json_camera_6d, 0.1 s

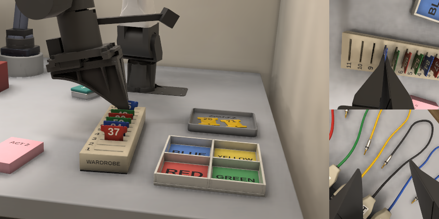R -695 -126 734, 11 95 -29, -65 -15 -74, 75. L -61 -10 654, 16 96 25, -7 26 -96, 1. Camera 984, 4 -95 -30
{"right": {"position": [-0.695, -0.126, 0.734], "rotation": [0.752, -0.271, -0.601, -0.650, -0.152, -0.745], "gripper": 0.075}, "left": {"position": [-0.061, -0.010, 0.654], "rotation": [0.984, -0.140, -0.107, -0.068, 0.259, -0.963], "gripper": 0.001}}

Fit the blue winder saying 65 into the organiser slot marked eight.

{"right": {"position": [-0.695, -0.126, 0.734], "rotation": [0.752, -0.271, -0.600, -0.649, -0.152, -0.745], "gripper": 0.075}, "left": {"position": [-0.063, -0.004, 0.655], "rotation": [0.975, -0.187, -0.118, -0.064, 0.272, -0.960], "gripper": 0.000}}
